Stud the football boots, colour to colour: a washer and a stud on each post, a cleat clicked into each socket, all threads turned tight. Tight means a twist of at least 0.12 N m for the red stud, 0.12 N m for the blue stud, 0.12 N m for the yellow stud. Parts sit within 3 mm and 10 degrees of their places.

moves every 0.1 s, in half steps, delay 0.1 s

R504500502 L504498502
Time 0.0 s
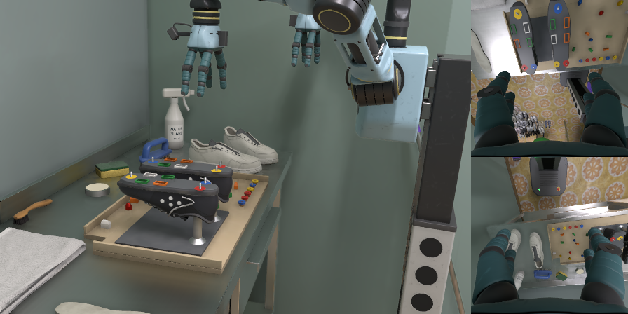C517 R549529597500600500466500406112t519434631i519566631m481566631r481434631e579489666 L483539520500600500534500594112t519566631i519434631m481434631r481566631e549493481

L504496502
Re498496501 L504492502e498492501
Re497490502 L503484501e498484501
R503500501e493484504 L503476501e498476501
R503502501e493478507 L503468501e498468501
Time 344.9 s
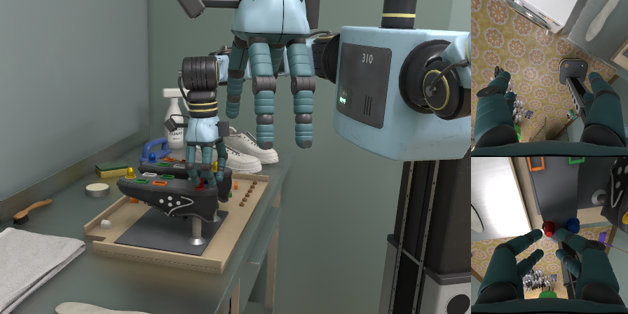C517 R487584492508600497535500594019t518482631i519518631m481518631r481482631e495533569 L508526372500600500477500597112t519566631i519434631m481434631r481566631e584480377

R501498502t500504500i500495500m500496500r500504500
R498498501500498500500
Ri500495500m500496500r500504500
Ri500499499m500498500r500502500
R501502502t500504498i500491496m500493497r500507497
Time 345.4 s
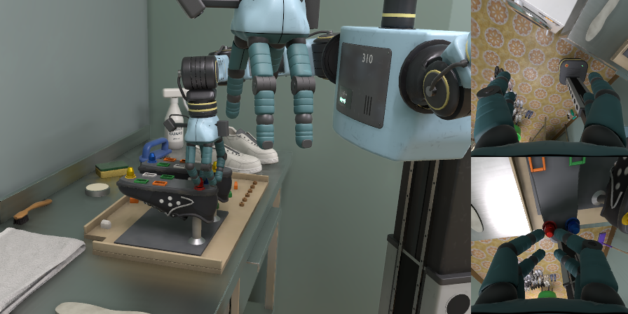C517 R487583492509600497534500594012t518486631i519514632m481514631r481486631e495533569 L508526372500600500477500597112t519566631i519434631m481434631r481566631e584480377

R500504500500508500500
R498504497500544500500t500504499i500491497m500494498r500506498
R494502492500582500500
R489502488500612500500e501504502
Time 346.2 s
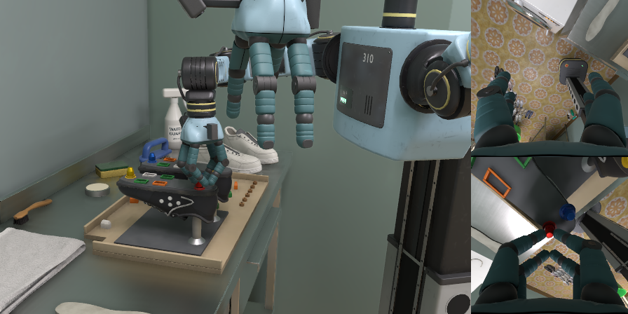C517 R484584489503600492592500538009t518488630i519513630m481507629r481493628e495535569 L508526372500600500477500597112t519566631i519434631m481434631r481566631e584479377

R481502501500632500500
R482502505500630500500
R482502510500630500500
R485502513498632501500
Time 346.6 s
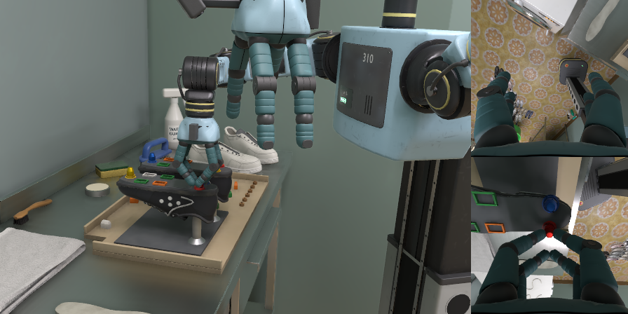C517 R481584489497600492594500465009t518488630i519513630m481507629r481493628e495535569 L508526372500600500477500597112t519566631i519434631m481434631r481566631e584479377

R487502516498632501500
R491502518498632501500
R492502520500632500500e501508497
R496502522500632500500e499504496
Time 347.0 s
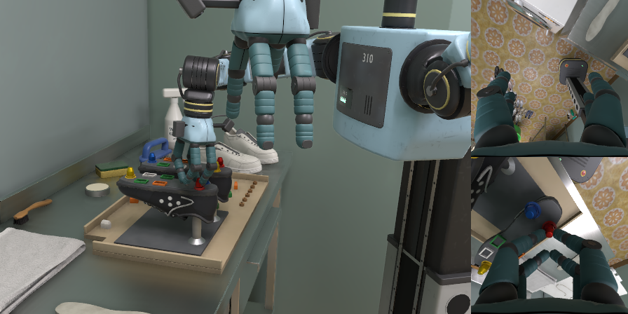C517 R478584491492600496544500410008t518488630i519512630m481507629r481493628e495537569 L508526372500600500477500597112t519566631i519434631m481434631r481566631e584479377

R500502522500632500500i500493498e501506497
R505502521500632500500e502510499
R507502522500632500500e502512496
R511502519500632500500e502514496
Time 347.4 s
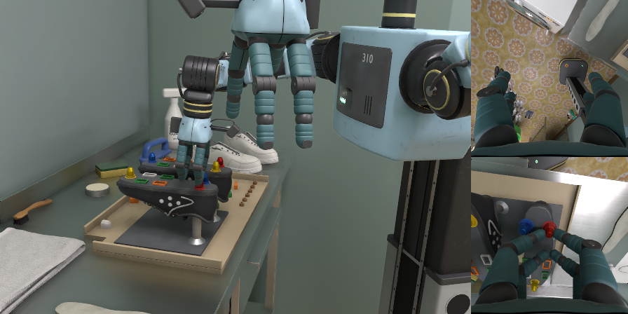C517 R478584494492600502470500404008t518487630i519512631m481507629r481493628e496538568 L508526372500600500477500597112t519566631i519434631m481434631r481566631e584479377

R514502517501624502500e502514496
R511502512501590502500
hold
R505502504500520500500
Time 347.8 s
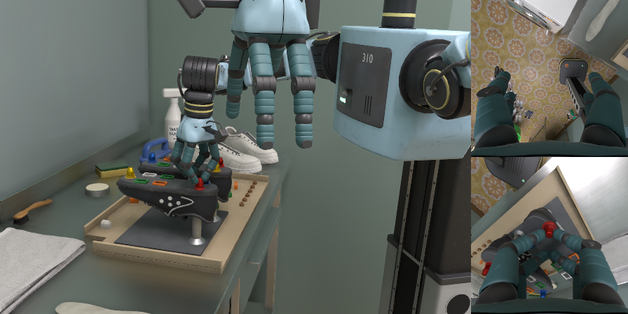C517 R480584497495600507420500440008t518487630i519512631m481507629r481493628e496539568 L508526372500600500477500597112t519566631i519434631m481434631r481566631e584479377

hold
hold
hold
Rt500502499i500497499
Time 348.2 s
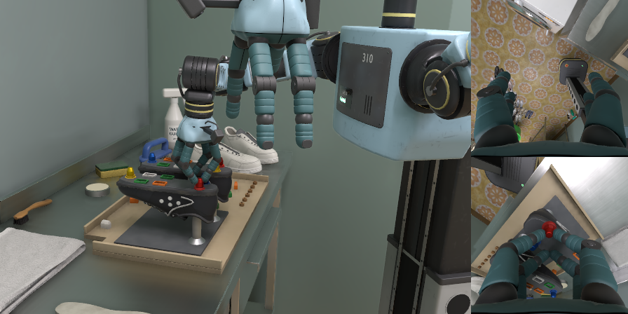C517 R480584497495600507417500444009t518487630i519512631m481507629r481493628e496540568 L508526372500600500477500597112t519566631i519434631m481434631r481566631e584479377

R504500502500492500500t500501500i500501500m500499500r500499500
R501500497500456500500t500498500i500502500m500502500r500498500
R496500493500418500500t500496500i500503500m500504500r500496500
R492500488500388500500
R494498487500376500500t500498500
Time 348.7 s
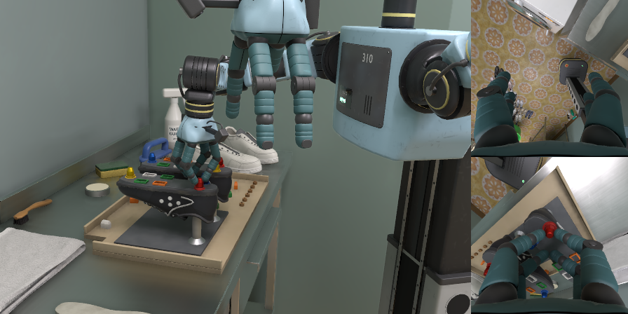C517 R479584496494600505436500423014t518485630i519515631m481510629r481490629e496539568 L508526372500600500477500597112t519566631i519434631m481434631r481566631e584479377

R496498483498372501500i500501500
R499498484498370501500i500501500m500503501r500497501e498484504
R502500484498370501500t500499501m500505502r500496502
R504498485501370502500i500501500m500505502r500495502
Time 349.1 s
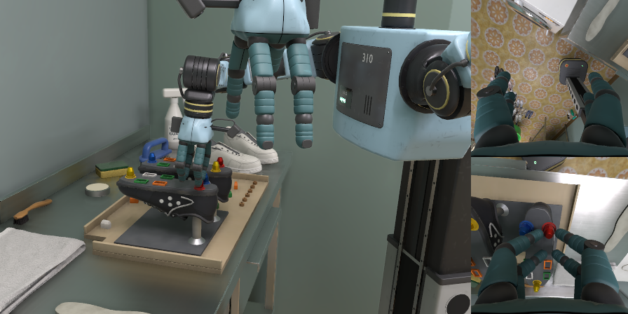C517 R478584493492600499504500400017t518484630i519517631m481512629r481488629e495537569 L508526372500600500477500597112t519566631i519434631m481434631r481566631e584479377

R509498484501370502500i500501500m500504501r500496501
R513498487500370500500m500503501r500497501
R515500487500370500500
R516500492498370501500t501499500
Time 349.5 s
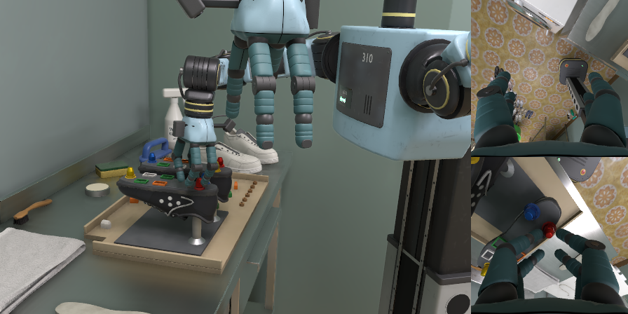C517 R480584490494600494571500430019t518483631i519517631m481517631r481483631e495536569 L508526372500600500477500597112t519566631i519434631m481434631r481566631e584479377

R518500495498370501500r500499500
R521498498500370500500e497490499
R521498503500370500500e497488499
R522498504500370500500
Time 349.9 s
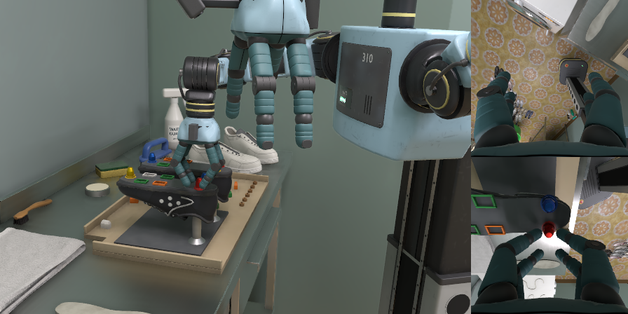C517 R483584489500600492600500498020t519482631i519518631m481517631r481482631e495534569 L508526372500600500477500597112t519566631i519434631m481434631r481566631e584479377

R520500508500370500500
R518500512500370500500
R516500513500368500500
R513498515500376500500
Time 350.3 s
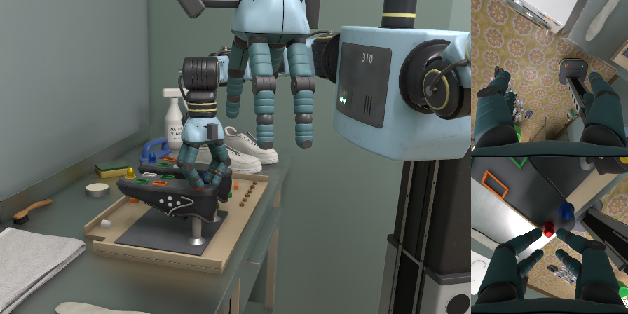C517 R486584490506600494575500567020t519482631i519518631m481517631r481482631e495534569 L508526372500600500477500597112t519566631i519434631m481434631r481566631e584479377

R509498513500412500500
R506500508500452500500
R503500505
hold
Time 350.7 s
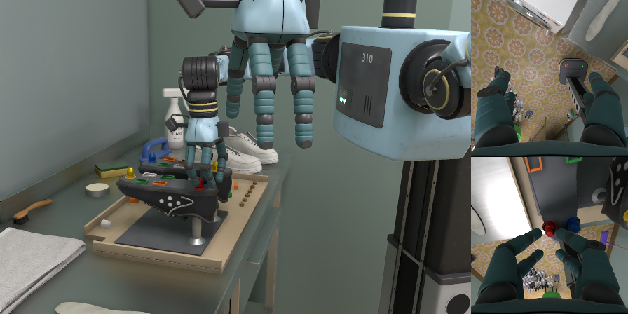C517 R487584491508600497535500594020t519482631i519518631m481517631r481482631e495533569 L508526372500600500477500597112t519566631i519434631m481434631r481566631e584479377

hold
hold
R499500503t500505500i500495500m500495500r500504500
hold
R499500503t500505500m500495500r500504500
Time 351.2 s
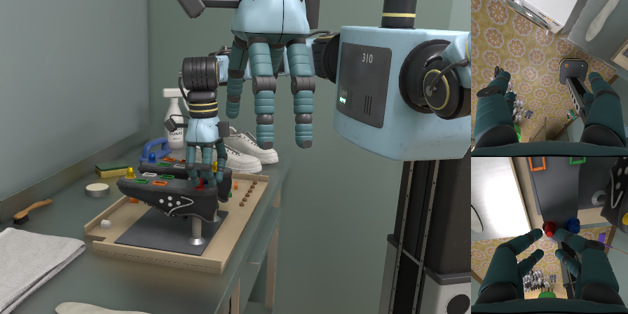C517 R487584491508600497534500594014t519485631i519515631m481514631r481485631e495533569 L508526372500600500477500597112t519566631i519434631m481434631r481566631e584479377

Rt500501500i500499500m500499500r500501500
R499502503t500505498i500492497m500493497r500507498
R498504501499508498500m500493497
R498504497499542498500t500506498i500490497m500493498r500507498
R494502492500582500500i500491497e500502500
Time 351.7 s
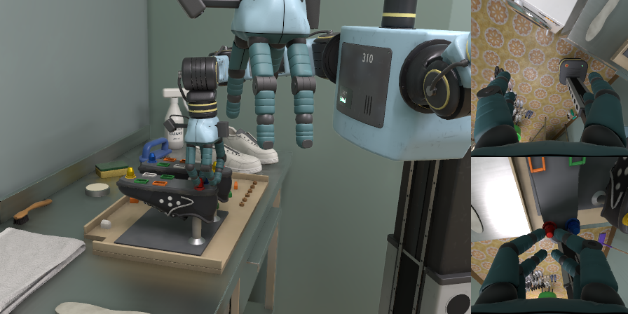C517 R487584491508600497537500593010t519487631i519514631m481508629r481491629e495534569 L508526372500600500477500597112t519566631i519434631m481434631r481566631e584479377

R490502490500612500500m500498499e500500500
R486502490500626500500e500500500
R484502491498630501500
R482502495498632501500
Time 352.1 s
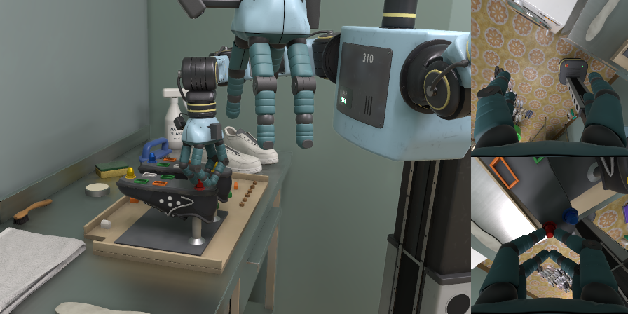C517 R485584489505600493584500555009t519488631i519513631m481506629r481492629e495534569 L508526372500600500477500597112t519566631i519434631m481434631r481566631e584479377

R482502498498632501500
R481502503499632498500
R483502507499630498500
R482502510499632498500
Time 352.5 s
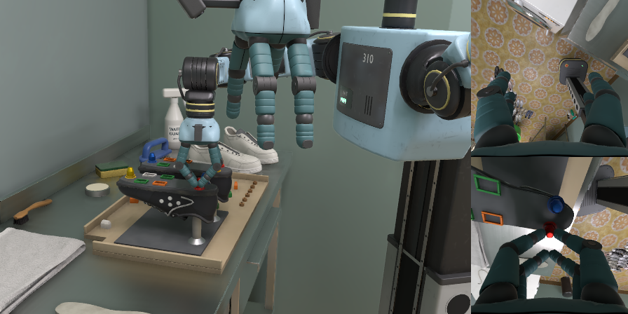C517 R482584489499600492598500482009t519488631i519513631m481506628r481492629e495535569 L508526372500600500477500597112t519566631i519434631m481434631r481566631e584479377

R485502513500632500500e500502500
R487502516498632501500
R491502518498632501500
R494502519500632500500
